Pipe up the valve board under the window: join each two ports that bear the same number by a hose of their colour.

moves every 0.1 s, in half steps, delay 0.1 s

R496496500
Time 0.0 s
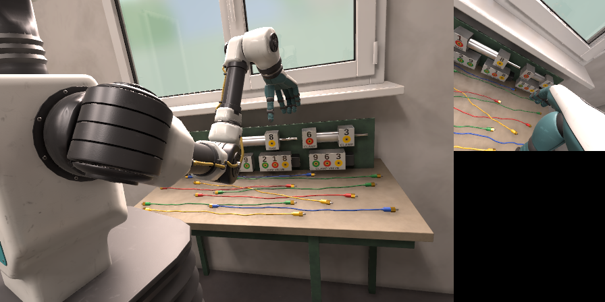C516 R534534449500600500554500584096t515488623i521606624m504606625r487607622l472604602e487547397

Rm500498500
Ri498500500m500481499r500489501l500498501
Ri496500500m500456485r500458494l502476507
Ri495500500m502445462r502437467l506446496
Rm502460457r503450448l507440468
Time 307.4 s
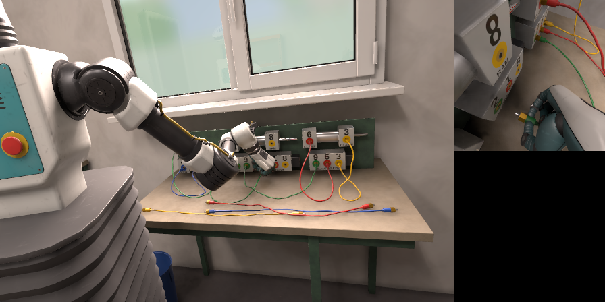C516 R522607512480587545590534474001t517535606i519556608m507545561r490544555l478543550e483559419

R505496516500496500500m500499501r500500501
R507494526498494500500
R509494530498494500500
R507494526498496500500
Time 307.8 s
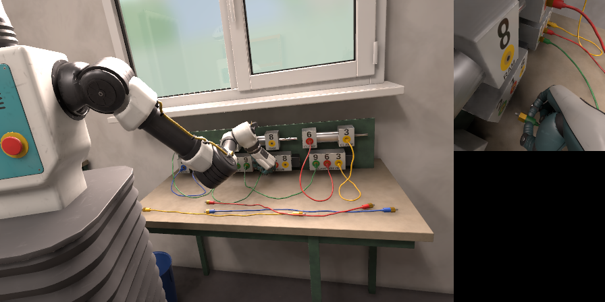C516 R523607514479587544591534475001t518535606i518556608m507545561r490544555l478543550e482559422

R505496520
R503496514m500500501l500499501
R503496512
R502496508
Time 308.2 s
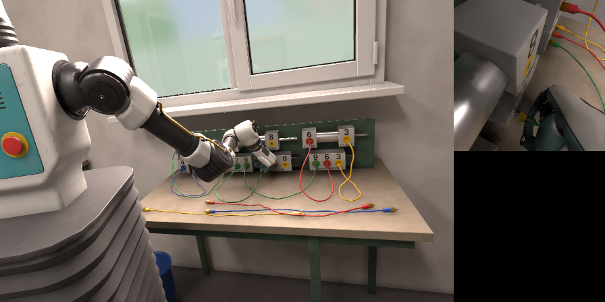C516 R525607519478588543591534477001t518535606i518556608m507545562r490544555l478542550e479557429

hold
Rt504516492i504484488
Rt504519490i504481486
Rt504521488i505479484
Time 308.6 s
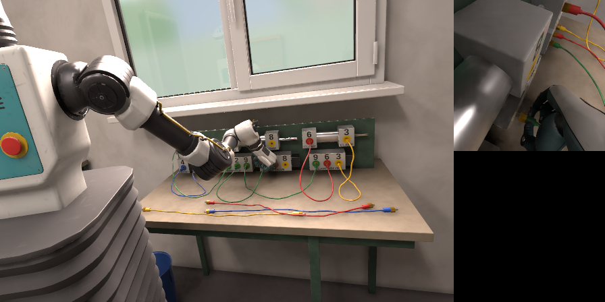C516 R525607520478588543591534477001t517535606i518556608m507545563r490544556l478542551e479556430

Rt505525484i506476480
R498492508498506500500t506527482i507474478
R497492514496512502500
R499490518496516502500
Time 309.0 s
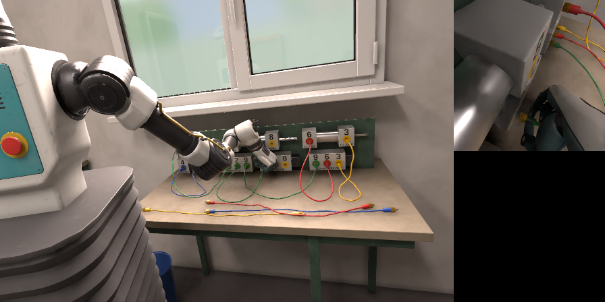C516 R525607520478588542591534475001t517535605i519556608m507545563r490544556l478542551e478556431

R499490522496516502500
R501488524496514500500
R501488526496512500500t506526481i506474479
R501488526498510500500
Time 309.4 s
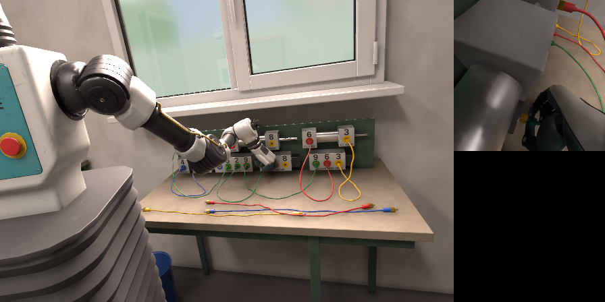C516 R525607521481589541587534466000t515536605i518557608m507545563r490544556l478542551e475554438

R501488526500508500500
R499490526500506500500
R499488524500504500500
R499488526
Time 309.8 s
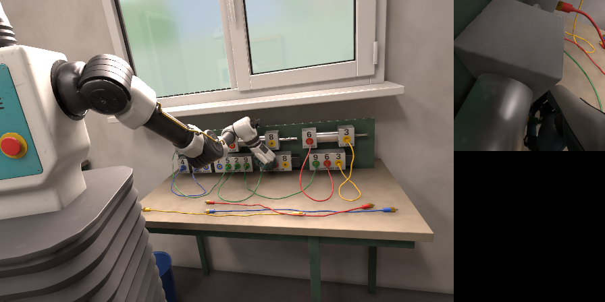C516 R526606523484590540585534459000t512537605i519557608m507545563r490544556l478542551e473551442

R501488528
hold
hold
hold
